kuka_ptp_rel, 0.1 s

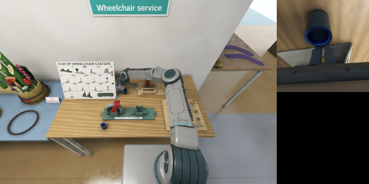R joints 9 86 63 72 -64 47 -33, 644 317 12, 3 38 -93, -100 8 0, 6. Torso joints 601. Base. Head 0 51. Camera 0 150 798, 63 0 -78, 0 -100 0

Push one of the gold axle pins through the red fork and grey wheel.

PTP_REL {A1 0.14, A2 -2.27, A3 -2.35, A4 3.81, A5 -2.06, A6 -3.23, A7 8.28}
GRIP(0.0)
